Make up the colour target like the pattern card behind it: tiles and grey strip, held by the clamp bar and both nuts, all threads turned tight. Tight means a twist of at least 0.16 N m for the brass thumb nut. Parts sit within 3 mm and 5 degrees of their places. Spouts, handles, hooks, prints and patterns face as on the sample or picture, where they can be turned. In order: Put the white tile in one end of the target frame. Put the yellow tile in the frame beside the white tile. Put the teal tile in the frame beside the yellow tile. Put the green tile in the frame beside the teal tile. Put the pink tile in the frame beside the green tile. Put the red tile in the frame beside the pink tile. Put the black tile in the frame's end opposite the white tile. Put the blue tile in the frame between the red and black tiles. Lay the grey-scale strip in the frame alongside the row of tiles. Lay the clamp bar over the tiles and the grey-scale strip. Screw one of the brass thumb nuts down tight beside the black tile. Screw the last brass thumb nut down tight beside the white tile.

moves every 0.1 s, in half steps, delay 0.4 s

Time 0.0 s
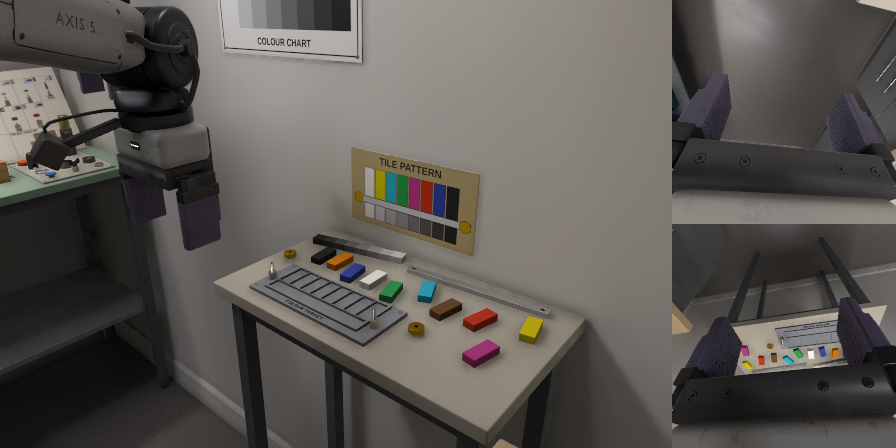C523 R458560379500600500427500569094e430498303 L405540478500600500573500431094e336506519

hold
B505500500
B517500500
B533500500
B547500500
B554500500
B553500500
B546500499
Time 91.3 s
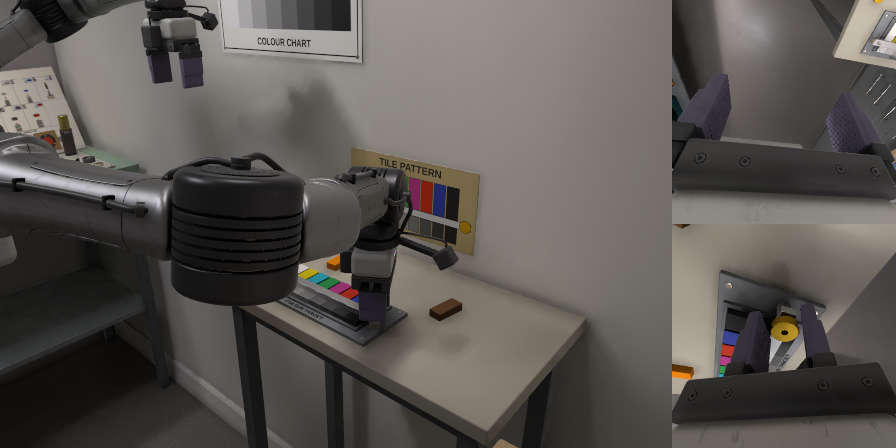C523 R514611417500600500490499400032e482546345 L429540503500600500573500431094e359507543

R500500500500436500500
R500500500500476500500
hold
R500500500500500500479
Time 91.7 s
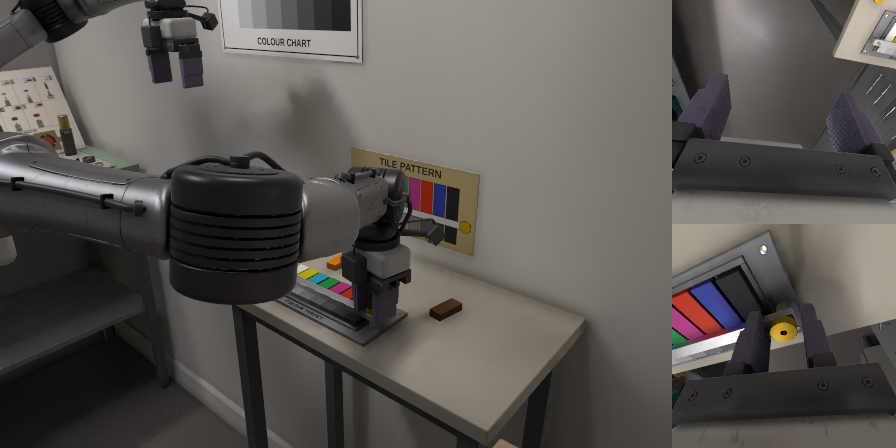C523 R514611417500600500567500426032e482545345 L429540503500600500573500431094e359507543

hold
hold
hold
hold
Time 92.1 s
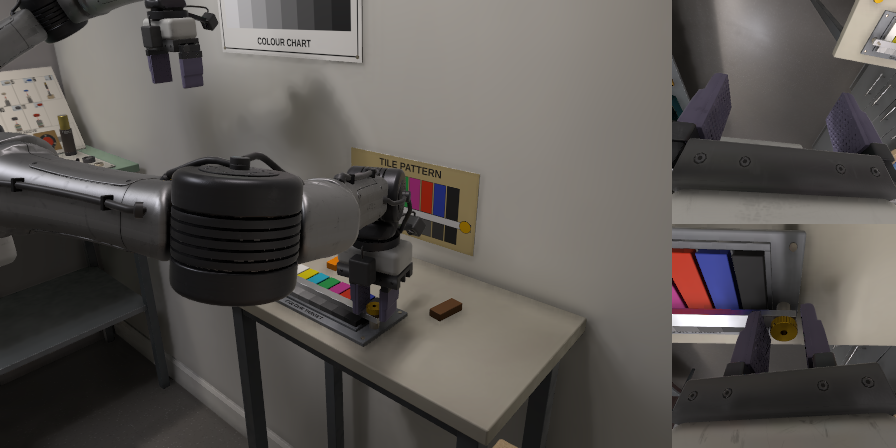C523 R514611417500600500586500448032e482546345 L429540503500600500573500431094e359507543

hold
R500500500500508500500
R500500500500546500500
R500500500500588500500
R500500500500608500500
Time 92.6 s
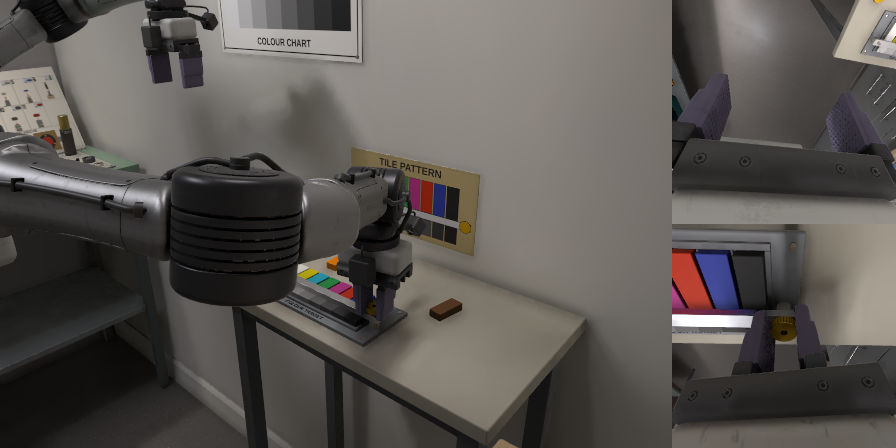C523 R514611417500600500585500448023e482546345 L429540503500600500573500431094e359507543

R500500500500610500500
R500500500500610500500e501494502 Le500500500
R500500500500612500500
R500500500498612500500
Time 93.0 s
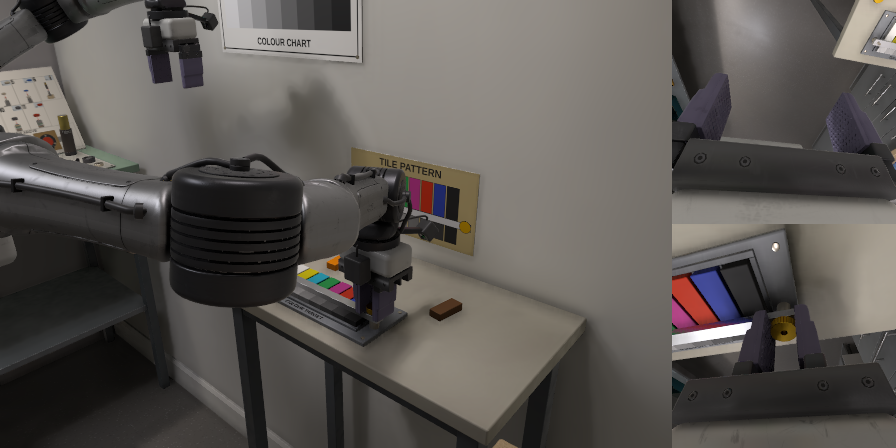C523 R514611417500600500563500423022e482546345 L429540503500600500573500431094e359507543

R500500500498610500500
R500500500498612500500
R500500500498612500500
R500500500498612500500e501496502
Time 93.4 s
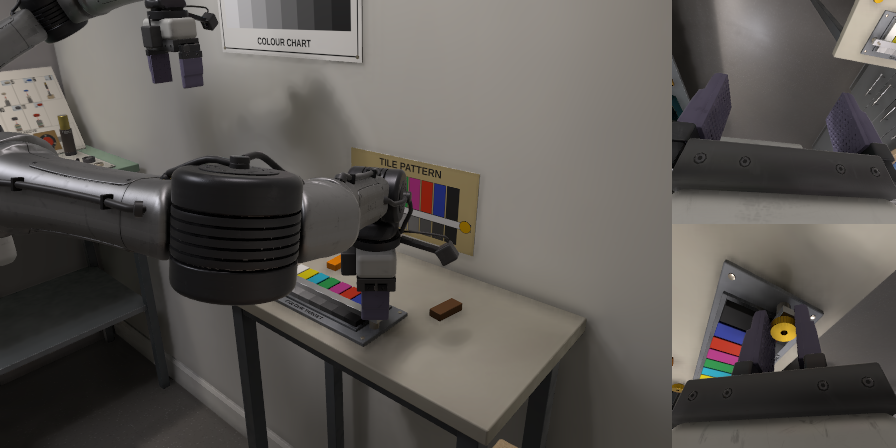C523 R514611417500600500475500403022e482546345 L429540502500600500573500431094e359507543

R500500502498610500500
R500500502498610500500
R500500502500612500500
R502500500500612500500
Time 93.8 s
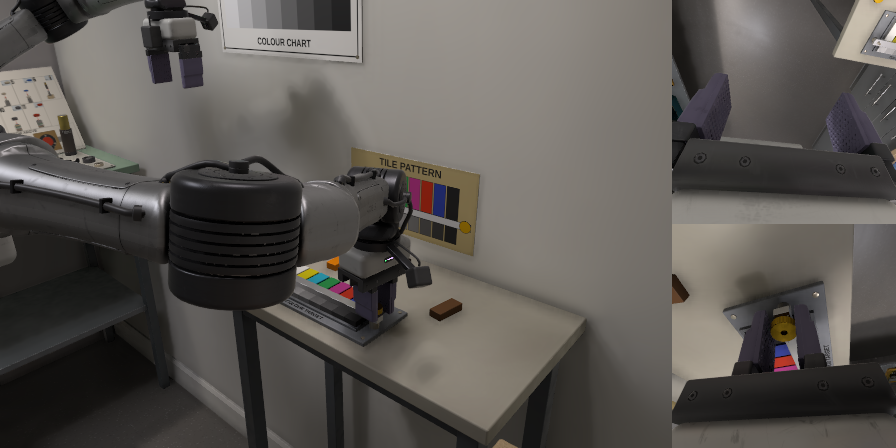C523 R514611417500600501417500444022e481546344 L429540503500600500573500431094e359507543

R502500500500610500500
R502500500500610500500e501494502 Le500500498
R502500500500612500500
R502500500500612500500
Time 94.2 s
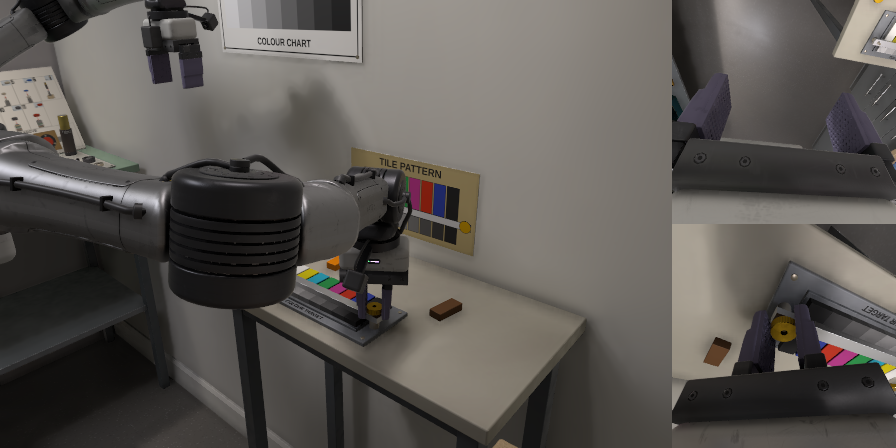C523 R514611417500600500403500524022e481546345 L429540502500600500573500431094e359507543

R502500500500612500500
R502500500498612500500
R502500500498610500500
R502500500499610498500
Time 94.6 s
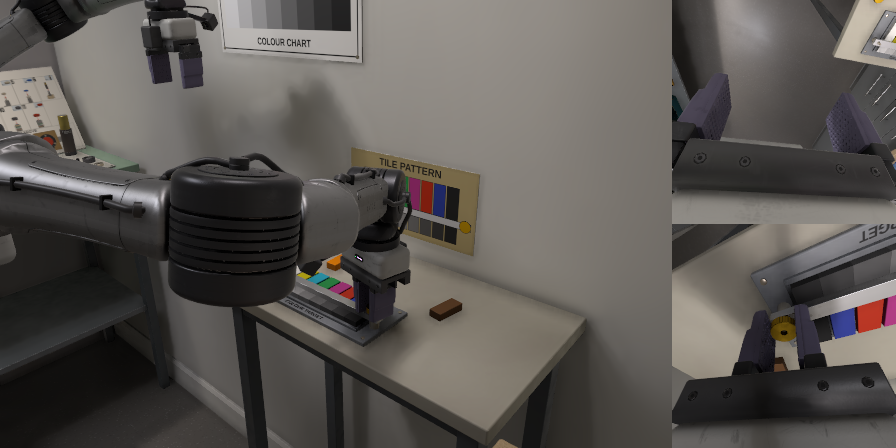C523 R514611417500600500452500588022e482546345 L429540503500600500573500431094e359507543

R502500500499612498500e501494502 Le500500498
R502500500498612500500
R502500500498610500500
R502500500498612500500
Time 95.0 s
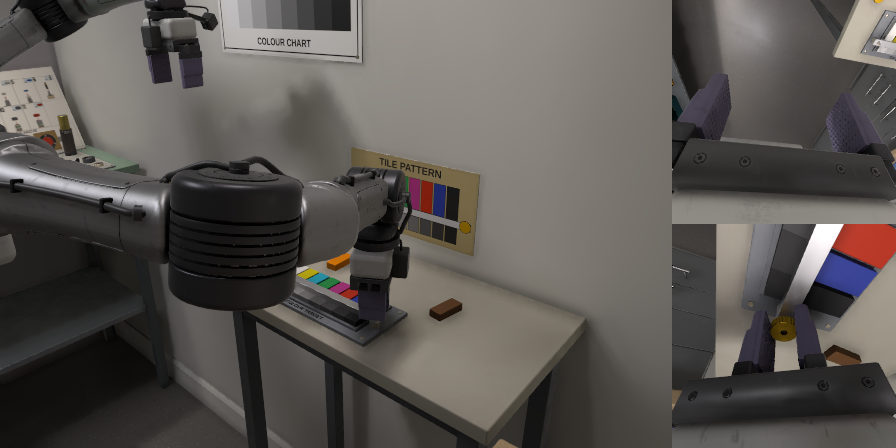C523 R514611417500600500533500595022e481546345 L429540502500600500573500431094e359507543

R502500500500604500500
R500500500500564500500
R500500500500524500500
hold
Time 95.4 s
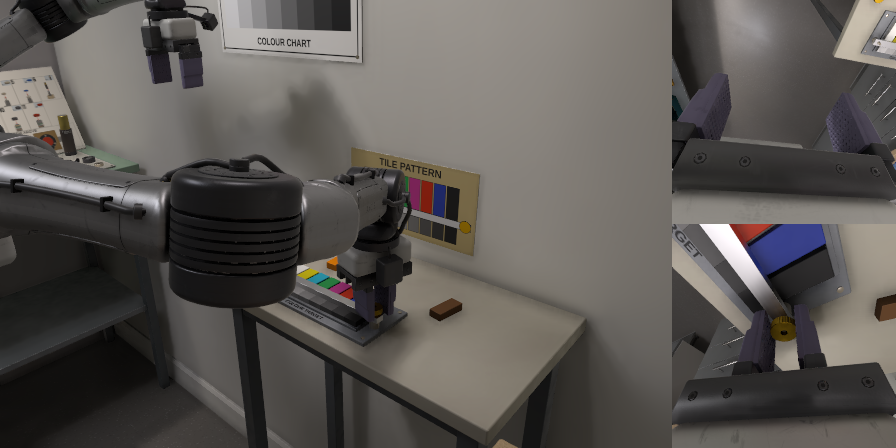C523 R514611417500600500592500540022e482546345 L429540503500600500573500431094e359507543

hold
R500500500500500500510
hold
hold
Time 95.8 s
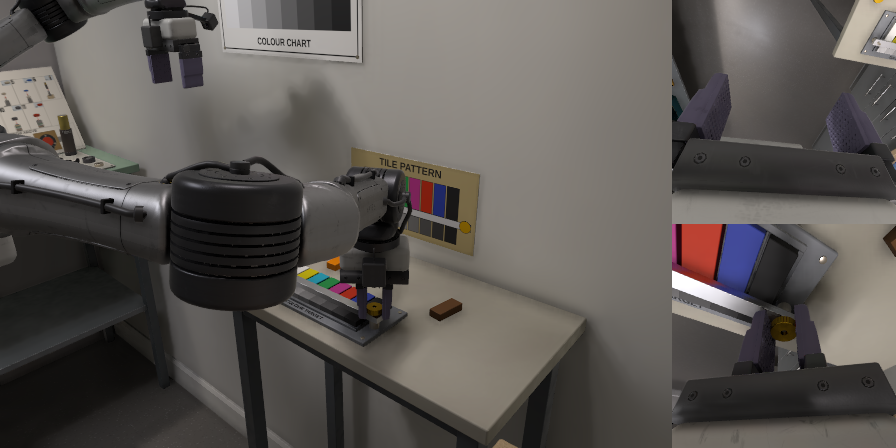C523 R514611417500600500600500491022e482546345 L429540503500600500573500431094e359507543

hold
R500500500500492500500
R500500500500454500500
R500500500500412500500e501494502 Le500500500
R500500500500392500500
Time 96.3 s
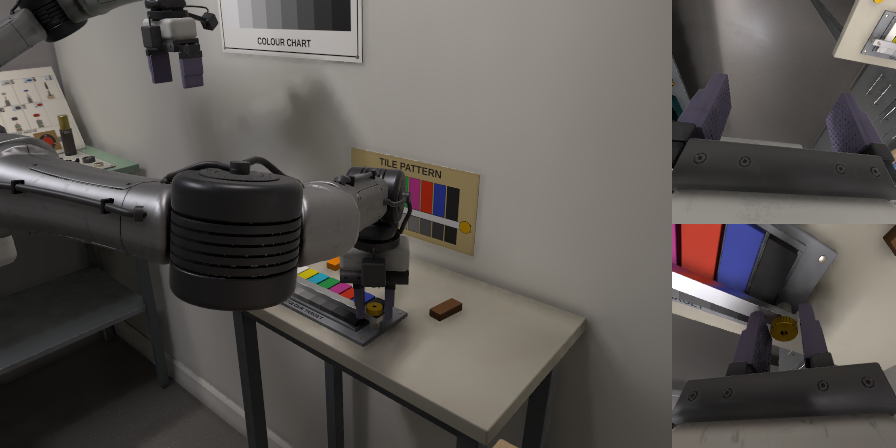C523 R514611417500600500600500490032e482546345 L429540503500600500573500431094e359507543

R502500500500388500500
R500502498500390500500
R500500500500390500500
R500500500500388502500
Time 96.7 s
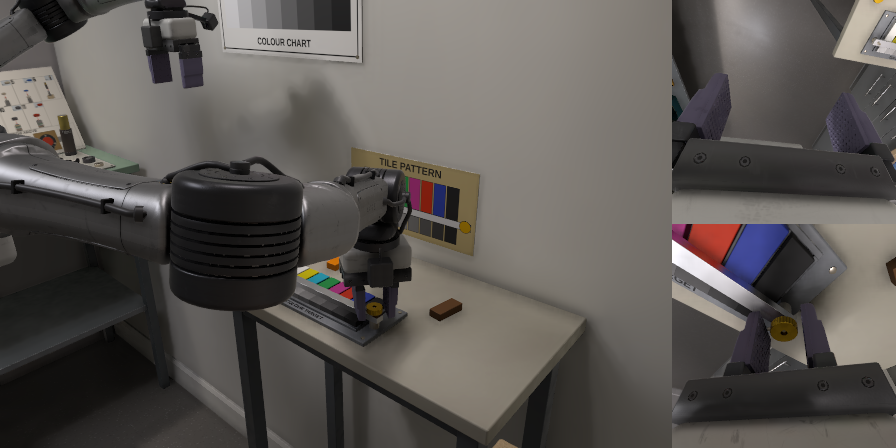C523 R514611417500600500597500524032e482546345 L429540503500600500573500431094e359507543

R500500500500388502500e501494502 Le500502500
R500500500500390500500
R500498500500388500500
R500500500500388500500
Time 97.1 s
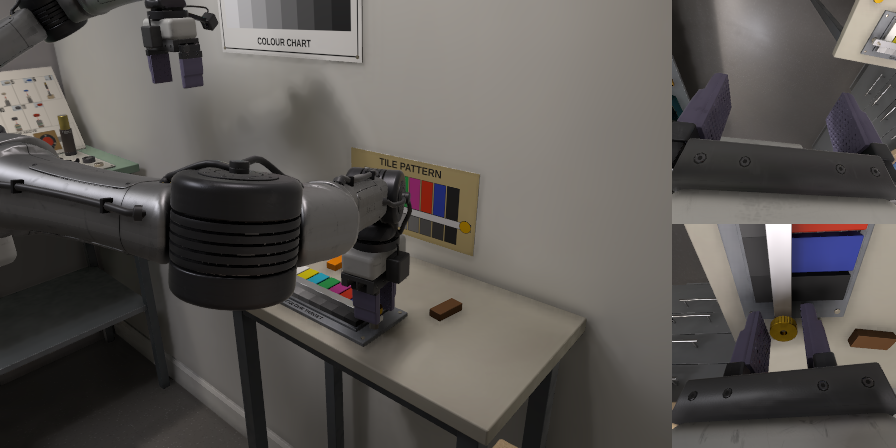C523 R514611417501600500548499588032e482546345 L429540503500600500573500431094e359507543

R500500500500390500500
R500500500500390500500
R500500500500388502500e502496500
R500500500500388502500
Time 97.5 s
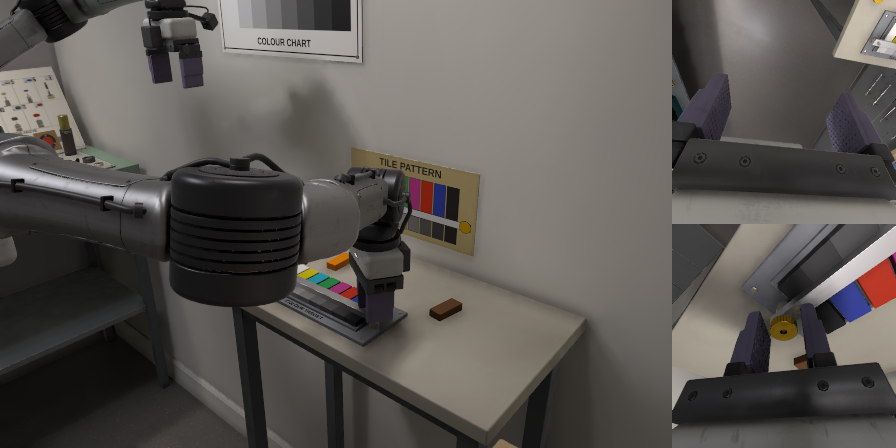C523 R514611417500600500467500594032e482546345 L429540503500600500573500431094e359507543

R500500500500388500500
R500500500500390500500
R500500500500390500500
R500500500500388500500e500494500 Le500500498
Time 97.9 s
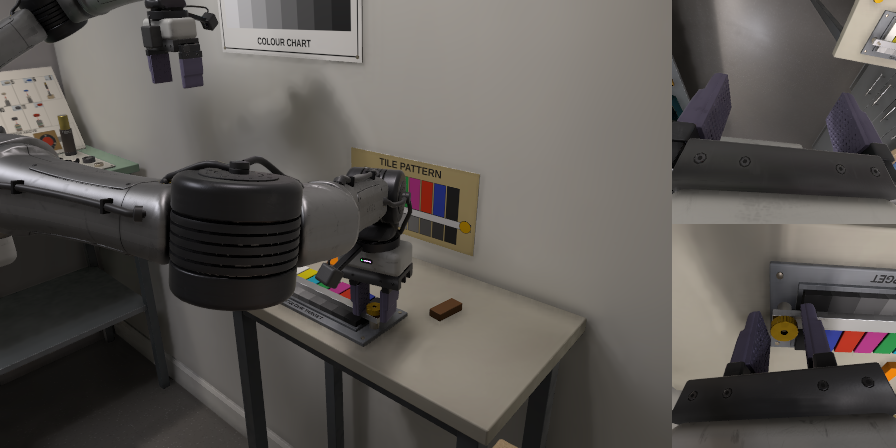C523 R514611417500600500408500539032e482546345 L429540502500600500573500431094e359507543

R500500500500388500500
R500498500500388500500
R500500500500390502500
R500500500500390502500
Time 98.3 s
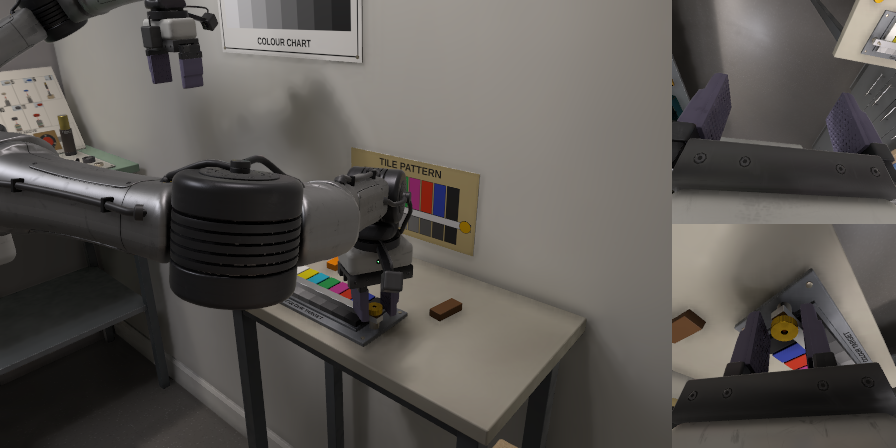C523 R514611417500600500409500459032e482546345 L429540503500600500573500431094e359507543

R500500500500388500500
R500500500502390500500e500496500 Le500502500
R500500500500390500500
R500498500500388500500
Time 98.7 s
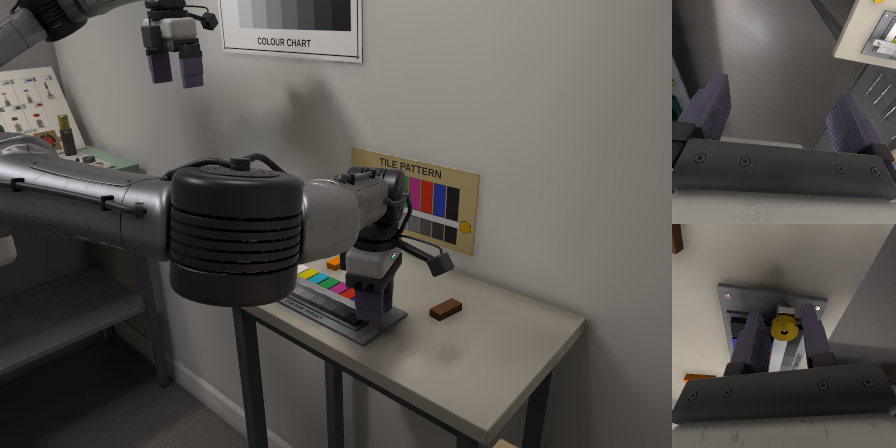C523 R514611417500600500480500402032e482546345 L429540503500600500573500431094e359507543

R500500500500396502500
R500502500500436502500
R500500500500476500500
hold
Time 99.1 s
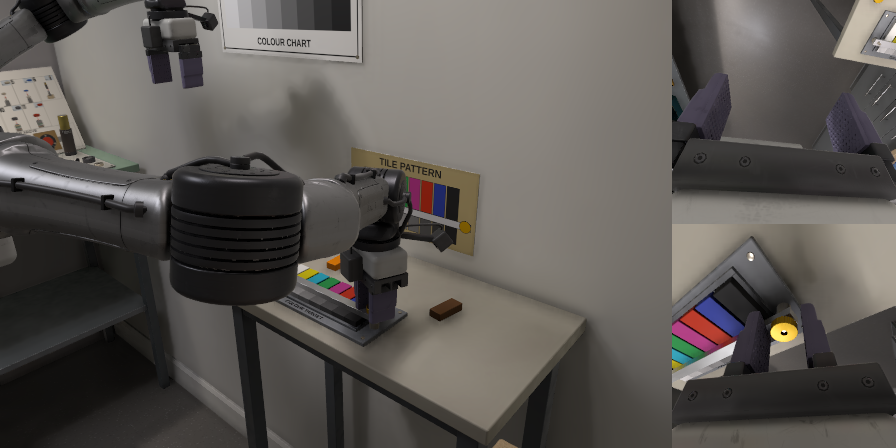C523 R514611417500600500550500413032e482546345 L429540503500600500573500431094e359507543

R500500500500500500479
hold
hold
hold
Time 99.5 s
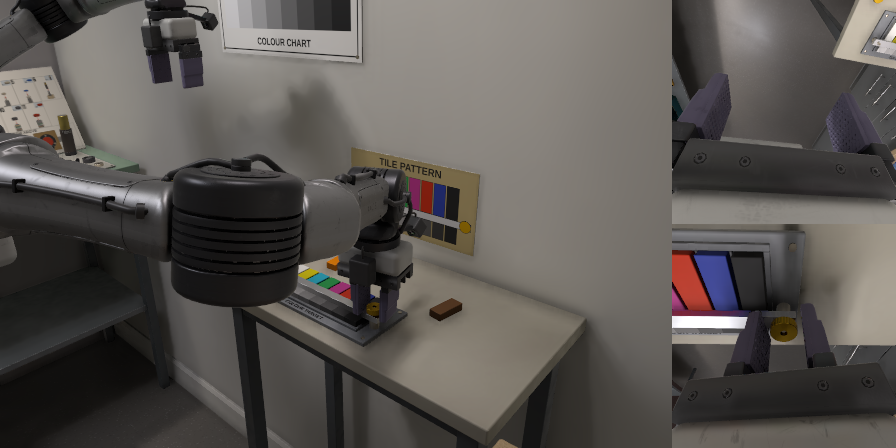C523 R514611417500600499586500448032e482546345 L429540503500600500573500431094e359507543

hold
hold
R500500500500508500500
R500500500500546500500
R500500500500584498500
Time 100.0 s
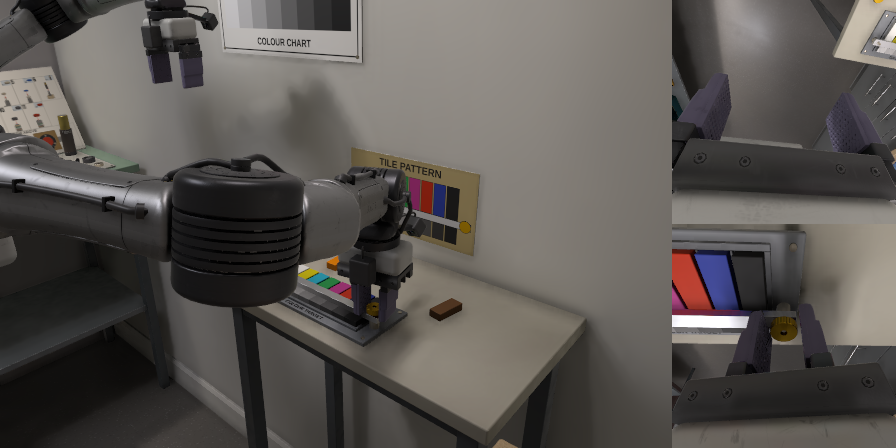C523 R514611417500600499586500448025e482546345 L429540503500600500573500431094e359507543

R500500500500602498500e500496498
R500500500500606498500 Le501504502
R500500500500608498500
R500500500500606500500e500498500 Le500504500
